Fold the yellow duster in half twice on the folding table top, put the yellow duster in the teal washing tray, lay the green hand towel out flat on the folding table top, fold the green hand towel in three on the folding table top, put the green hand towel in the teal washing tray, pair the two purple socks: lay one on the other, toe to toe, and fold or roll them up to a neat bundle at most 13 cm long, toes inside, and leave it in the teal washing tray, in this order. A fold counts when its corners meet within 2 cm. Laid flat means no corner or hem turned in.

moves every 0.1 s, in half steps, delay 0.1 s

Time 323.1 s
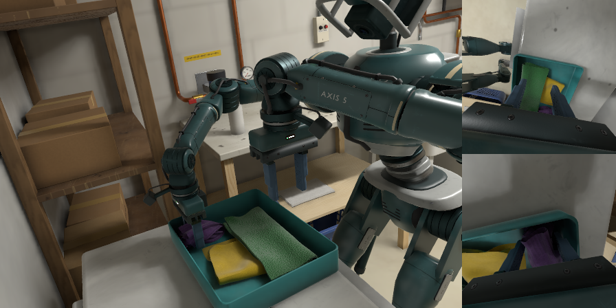C521 R460630438500600500455500589060e488556506 L515580396500600500409500459050e574544352

R501486498500500500504
R502476496
R502466496501500498505
R502458496
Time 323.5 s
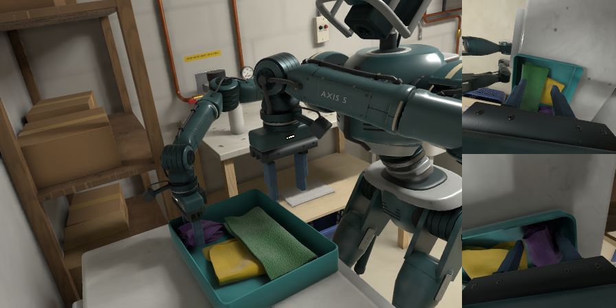C521 R460626438500600500455500589068e488553506 L515580396500600500409500459050e574544352

R503448497500498500507
R507442499
R512438503500500500507e503462508
R517432506e505456513
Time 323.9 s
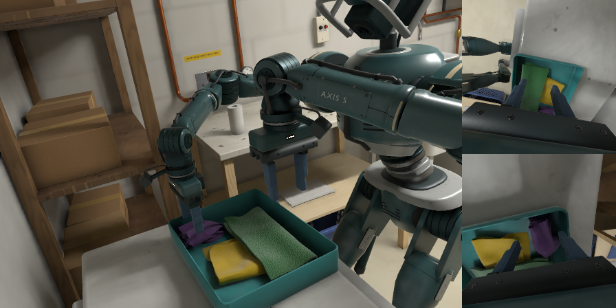C521 R461616437500600500454500589076e488549507 L515580396500600500409500459050e574544352

R527426512500500500508
R540422518
R543424522501500498506
R540434523
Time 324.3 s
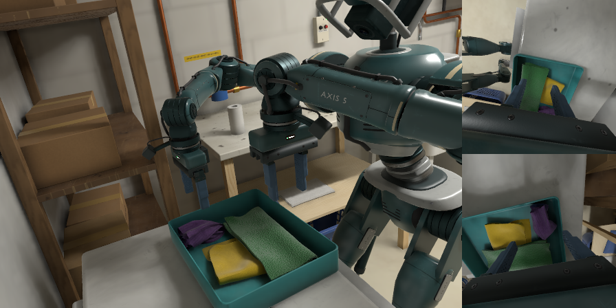C521 R467600440500600500454500589091e489539512 L515580395500600500409500459050e574544352

R531448519500500500503e509466524
R521466512
R513482506
hold
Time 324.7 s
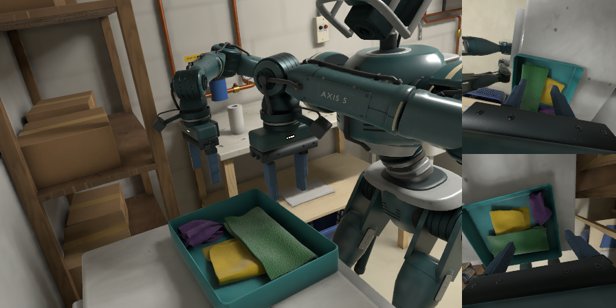C521 R474588444499600500454500589100e491532518 L515580396500600500409500459050e574544352

R500498500
hold
hold
hold
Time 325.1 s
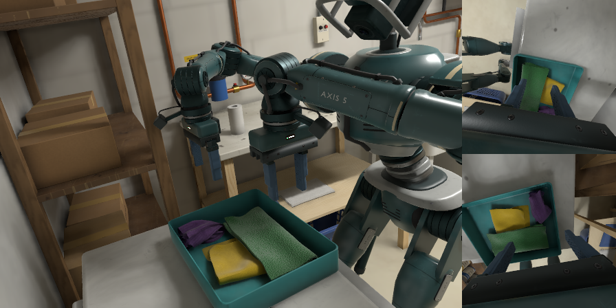C521 R475587444500600500454500589100e491532518 L515580396500600500409500459050e574544352

hold
hold
hold
hold
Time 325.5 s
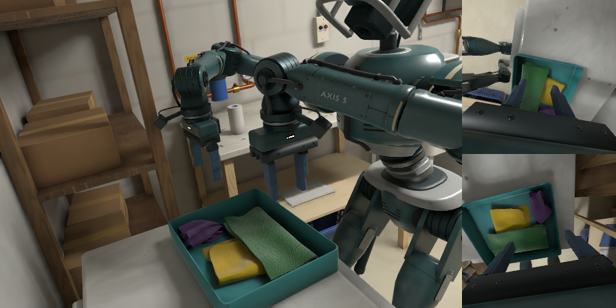C521 R475587444500600500454500589100e491532518 L515580396500600500409500459050e574544352

hold
hold
hold
hold
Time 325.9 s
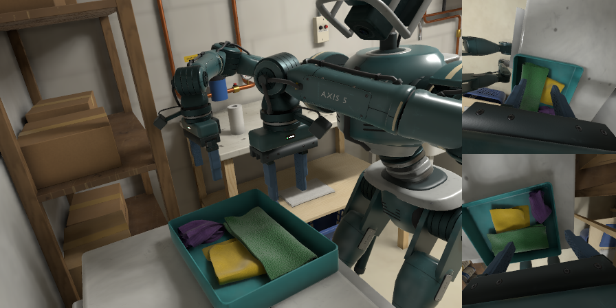C521 R475587444500600500454500589100e491532518 L515580396500600500409500459050e574544352

done
